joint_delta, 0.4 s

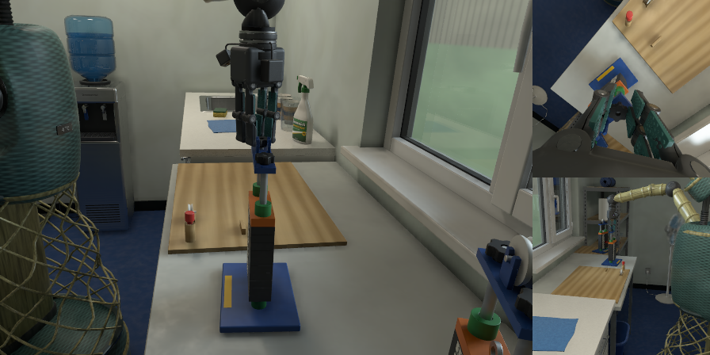R joints 139 23 27 75 -36 -74 54, 871 -291 317, 1 0 -100, 59 81 1, 28. Torso joints 619. Base. Camera 1064 -972 494, -23 91 -35, 97 26 4

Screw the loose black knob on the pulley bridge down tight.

R510421395469622524981495 B500500499
